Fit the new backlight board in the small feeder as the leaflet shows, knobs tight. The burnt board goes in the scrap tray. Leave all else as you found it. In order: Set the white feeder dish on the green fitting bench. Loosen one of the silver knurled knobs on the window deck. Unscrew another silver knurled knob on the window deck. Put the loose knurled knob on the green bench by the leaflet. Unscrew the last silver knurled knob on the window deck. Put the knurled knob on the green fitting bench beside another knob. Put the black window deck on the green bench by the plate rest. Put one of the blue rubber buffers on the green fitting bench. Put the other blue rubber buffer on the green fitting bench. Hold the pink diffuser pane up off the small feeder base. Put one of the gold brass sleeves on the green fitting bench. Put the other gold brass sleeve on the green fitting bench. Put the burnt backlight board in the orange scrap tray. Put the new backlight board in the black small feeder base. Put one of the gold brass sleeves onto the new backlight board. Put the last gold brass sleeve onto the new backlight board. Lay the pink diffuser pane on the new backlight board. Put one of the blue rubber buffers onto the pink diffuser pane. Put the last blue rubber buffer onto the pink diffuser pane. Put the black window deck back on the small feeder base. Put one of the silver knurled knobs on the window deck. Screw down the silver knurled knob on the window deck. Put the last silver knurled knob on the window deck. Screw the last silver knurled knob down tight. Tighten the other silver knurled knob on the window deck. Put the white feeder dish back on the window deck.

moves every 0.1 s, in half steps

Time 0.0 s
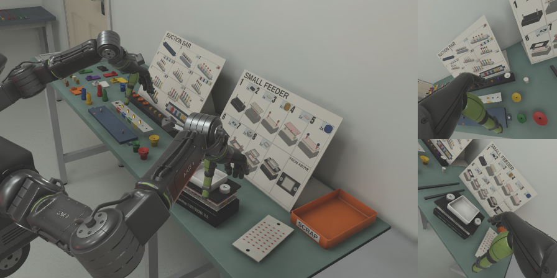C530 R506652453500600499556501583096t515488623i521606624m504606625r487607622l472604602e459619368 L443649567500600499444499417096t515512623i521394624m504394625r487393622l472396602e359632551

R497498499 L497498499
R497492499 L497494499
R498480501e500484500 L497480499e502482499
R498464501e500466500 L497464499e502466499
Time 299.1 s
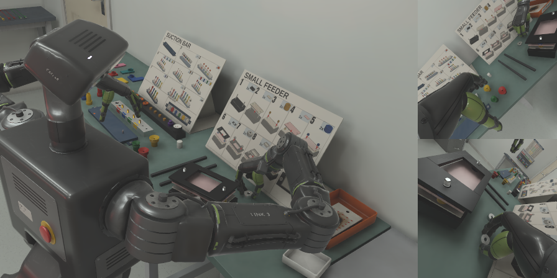C530 R531691496499600500425500566021t515527624i524562625m506564625r490540564l479539558e550641407 L432652539500600500408500462096t515509624i521397625m504398625r488397622l472398604e338623513

Rt500509498i499495499r500500497l501501497
R501494497m500494498r500500497
R501484497r500500497l500500498
R501470497r500500497l500500498
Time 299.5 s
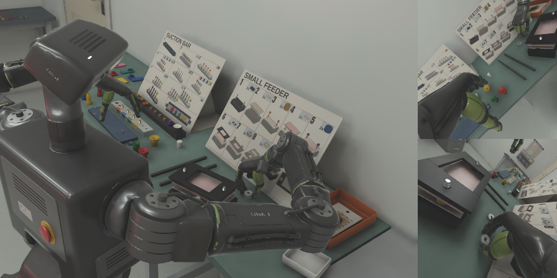C530 R531690495499600500425500566021t515528624i524562626m506564626r490540561l479540555e550641407 L432652539500600500408500462096t515509624i521397625m504398625r488397622l472398604e338623513

R498452497
R497434495500502500500
R496416490500504500500t501509498r499501498l500501499e509458495
R492408484500508500500e510452486
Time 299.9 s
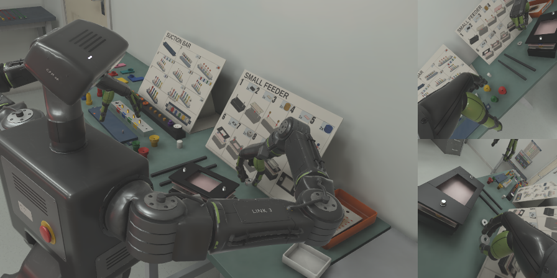C530 R531676495500600500426500568021t515528624i524562626m506564625r490540558l479540553e552635407 L432653539500600500408500462096t515509624i521397625m504398625r488397622l472398604e338623513

R483410473500516500500e513452471
R473418460500526500500m500495498r500502499l500501499e514460454
R462444441500538500500e516468434
R451472429500546500500t501511497i499494498
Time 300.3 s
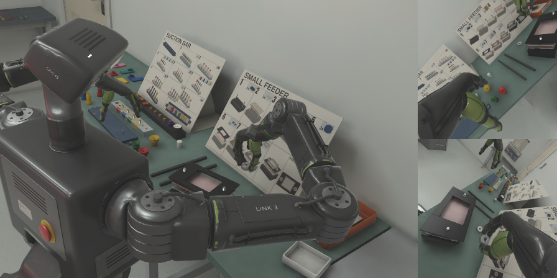C530 R527661489500600501437500578021t515527624i524562626m507564625r490542557l478541552e555626397 L432652539500600500408500461096t515509624i521397625m504398625r488397622l472398604e338623513

R450498427498546501500t502512497m499494498r500501499
R457508437499540503500t502513497
R471518457499528503500
R484520477498516501500m500494498
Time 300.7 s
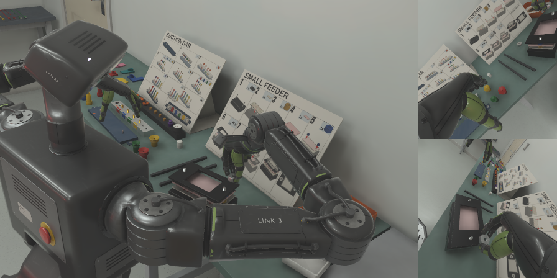C530 R517661475500600501464499593020t516528624i524562625m506564625r490543556l478541551e556624383 L432652539500600500408500462096t515509624i521397625m504398625r488397622l472398604e338624513

R494514490t501512497
Rt500509498i499495498m500496498
Ri499495499
hold
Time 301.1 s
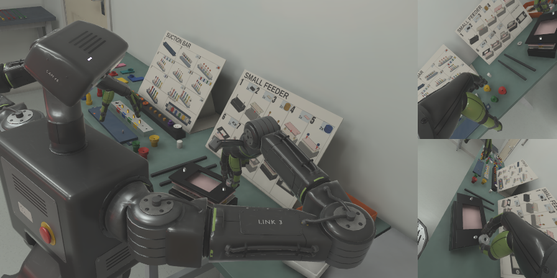C530 R516663473500600500468500595021t516528624i524562625m506564625r490543556l478541551e556625383 L432652539500600500408500462096t515509624i521397625m504398625r488397622l472398604e338624513

R497500499
R489500497
R480502494
R480506494500502500500
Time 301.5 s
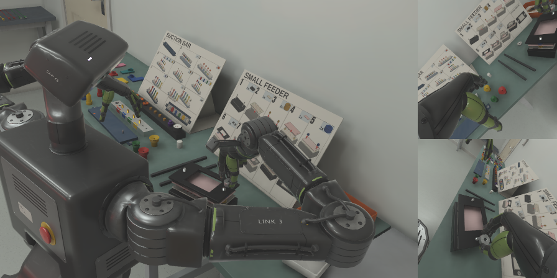C530 R514663473500600500468500595021t515528624i524562626m506564625r490543556l478541551e556625383 L432652539500600500408500462096t515509624i521397625m504398625r488397622l472398604e338624513

R485508495
R493508497
R499508498
R499510498
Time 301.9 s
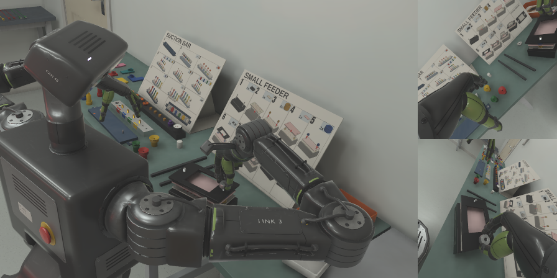C530 R511665473500600500469500595021t515528624i524562626m506564625r490543556l478541551e556626384 L432652539500600500408500462096t515509624i521397625m504398625r488397622l472398604e338624513

R499514498t501510498i499495498
R501512497500500500500t501512497i499494498m501495499
R501510497t502513497
hold
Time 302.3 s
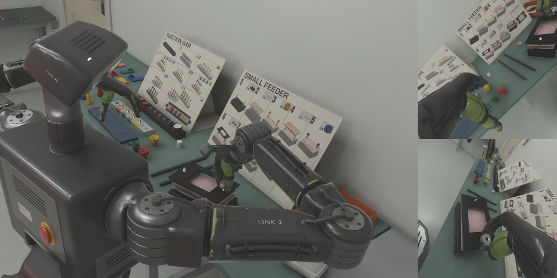C530 R511666473500600500469500595020t515528624i524561625m507564625r490543556l478541551e556626384 L432652539500600500408500462096t515509624i521397625m504398625r488397622l472398604e338624513

Rm500494498
hold
R501498497
R500492496
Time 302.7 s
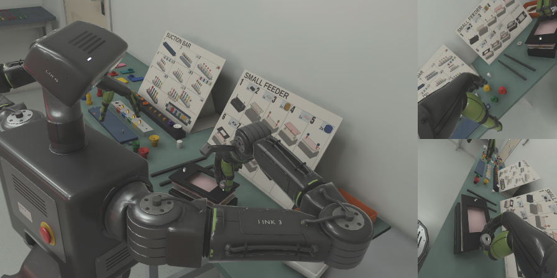C530 R511666473500600500469500595020t515528624i524561625m507564625r490543556l478541551e556626384 L432652539500600500408500462096t515509624i521397625m504398625r488397622l472398604e338624513

R499492494
R499494494t502509498i498496499m499496498
R500500496
R501504497
